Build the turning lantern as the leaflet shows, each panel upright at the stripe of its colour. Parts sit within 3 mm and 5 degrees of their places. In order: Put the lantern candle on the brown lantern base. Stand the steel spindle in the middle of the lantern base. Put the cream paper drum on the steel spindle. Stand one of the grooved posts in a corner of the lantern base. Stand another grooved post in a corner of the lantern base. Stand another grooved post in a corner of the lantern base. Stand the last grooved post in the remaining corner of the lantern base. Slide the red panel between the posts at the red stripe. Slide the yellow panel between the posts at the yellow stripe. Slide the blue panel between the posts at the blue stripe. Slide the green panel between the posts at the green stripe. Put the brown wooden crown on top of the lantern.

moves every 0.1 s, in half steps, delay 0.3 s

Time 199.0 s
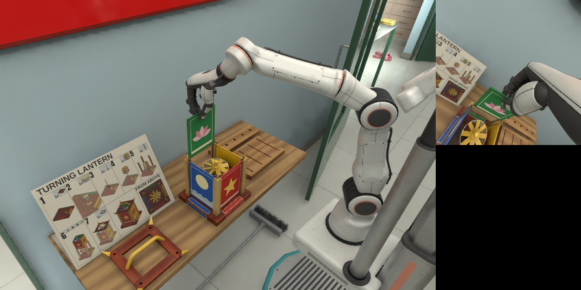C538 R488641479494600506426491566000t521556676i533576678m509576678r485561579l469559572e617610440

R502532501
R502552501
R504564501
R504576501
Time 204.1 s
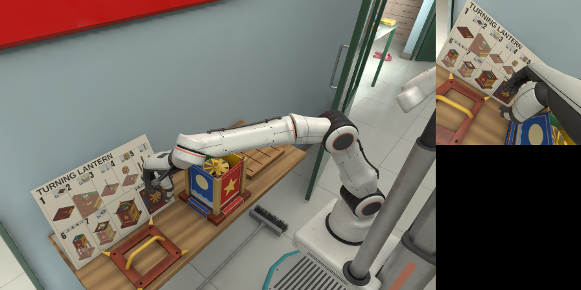C538 R454691425498600502427497568040t521536676i534597678m509597678r486557594l470555584e584624426

R470546422497500501500
R475544432497500501500
R482542447498500499500
R491536471
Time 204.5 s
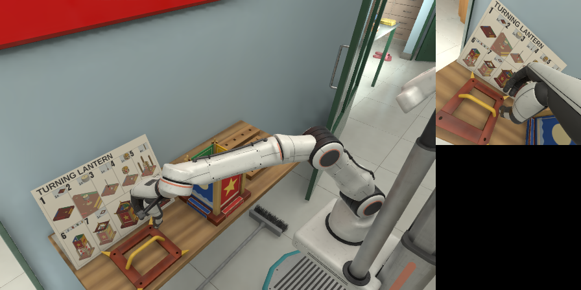C538 R446704405499600501426499568040t521536676i534597678m509597678r486557594l470555584e574634419

R497528490
R502514501
hold
hold
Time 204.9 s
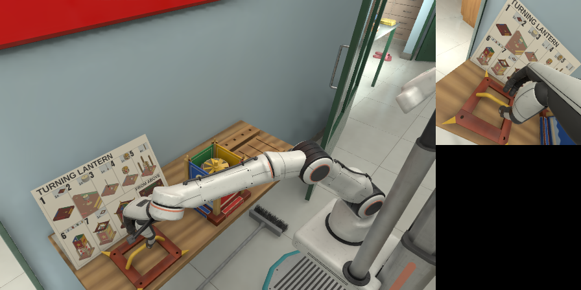C538 R444711399500600500426500568040t521536676i534597678m509597678r486557594l470555584e569640415

R502498501
hold
hold
R502506501t500504500i500496500m500496500
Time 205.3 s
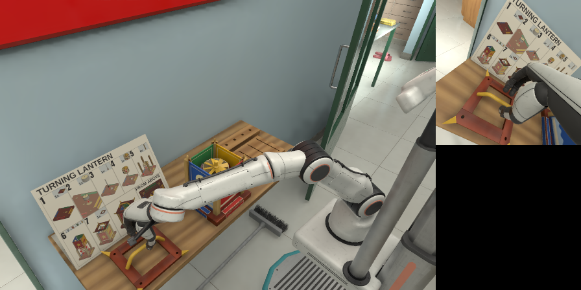C538 R444712399500600500426500568040t521536676i534597678m509597678r486557594l470555584e570640415

R501516503497500501500
R501526503t500504500i500496500m500496500
R501528503t500504500i500496500m500496500
R502524501i500496500m500496500
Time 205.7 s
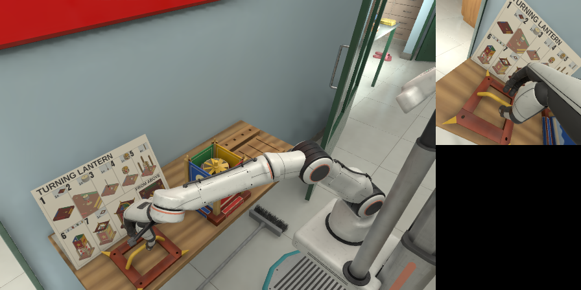C538 R444715400499600499426500568033t521539676i534594678m509593678r486557594l470555584e570640415

R504518501t500504500i500496500m500496500
Rt500503500i500495500m500496500
R502500501t500504500i500496500m500496500
Rt500504500i500495500m500496500
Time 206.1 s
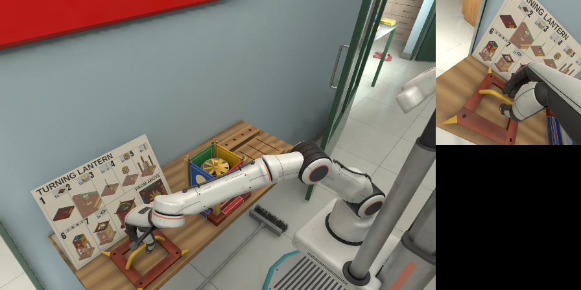C538 R444720400499600499426500568025t521543676i534590678m509589678r486557594l470555584e569640415

Rt500504500i500495500m500496500
Rt500504500i500495500m500496500
Rt500504500i500495500m500496500
Rt500504500i500495500m500495500
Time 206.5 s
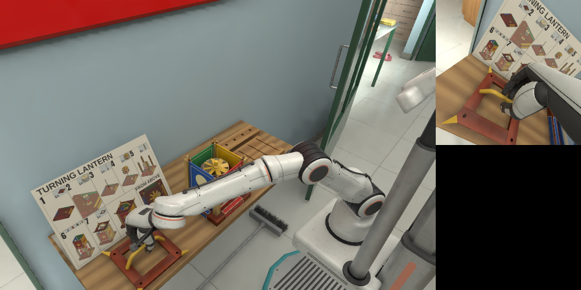C538 R444720400499600499426500568013t522548676i534583678m509583678r486557594l470555584e569640415

Rt500499500i499500500m500495500
Rt500505499i499497499m500499499r500500499
Rt501511497i499495498m500497498r500501496l500501497
R502494501t501517495i499493498m499495497r500500496l501500496
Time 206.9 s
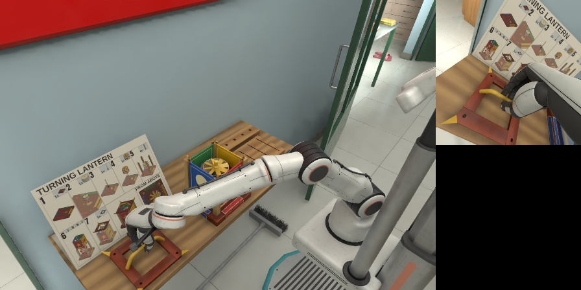C538 R443720400499600499426500568010t521549677i533580678m509580678r486557593l470555584e569640415

R502488501t501515495i499493497r500500496l501501496
R502480501t501515495i498491497m499493497r500500496l501501496
R502474501r500501496
R502470501r500501496l500501497
R502470501r500501496l500501497
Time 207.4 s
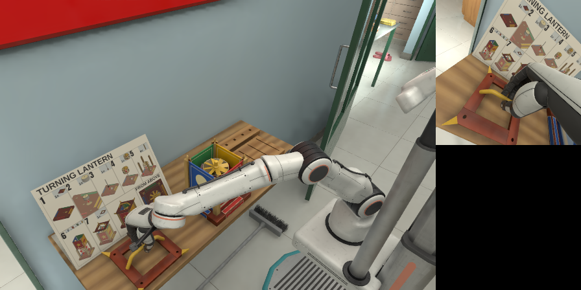C538 R444718400499600499426500568007t521551676i534580678m508580678r486557588l470557580e569640415

R502476501
R502484501r500501496l500501497
hold
Rr499501497l500501497
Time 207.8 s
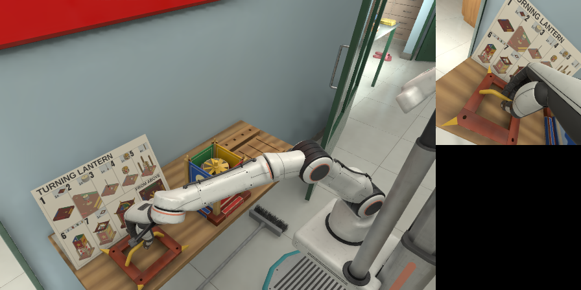C538 R443713400499600499426500568007t521551676i534579678m508580678r486558584l470558576e570639415

hold
Rr499502499
R504492501
R506474502
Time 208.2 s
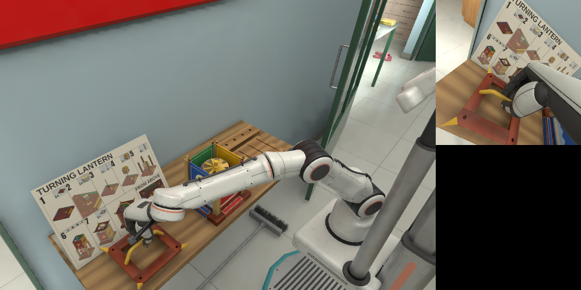C538 R443712400499600499426500568007t521551676i534579678m508580678r486559580l469559572e570639415

R509452505
R518428515
R529412527
R540406537
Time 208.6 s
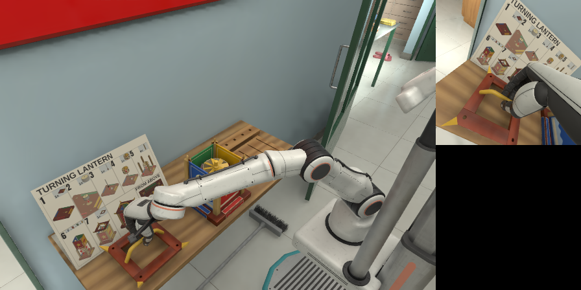C538 R444708400499600499426500568007t521551676i534579678m508580678r485560580l469559572e571638416

R547412542
R549414547502502501500
R550418549
R552420552
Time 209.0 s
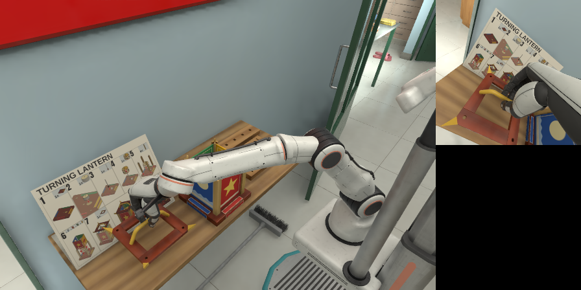C538 R453686409498600499426500568007t521551676i534579678m508580678r485560580l469559572e580628420

R551420554
R550422558
R550424562
R553432567
